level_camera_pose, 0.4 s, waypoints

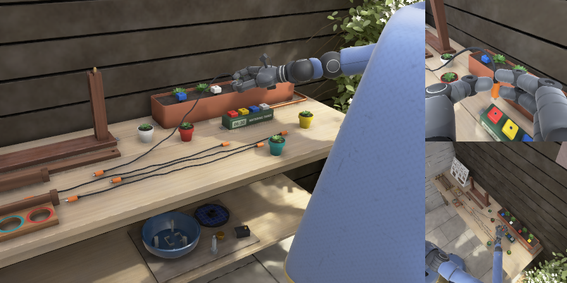R 88 492 1399, -86 31 40, 37 -14 92, 4, tips 0 -16 158, 15 7 161, -15 14 160. Base. Camera 687, 1 47 88, 100 -2 0
R522623600414531540537486592004t500500500i500500500m500500500 B500500500

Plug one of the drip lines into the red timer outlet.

R522636607410500543543500590000t500519488i500483489m500483491
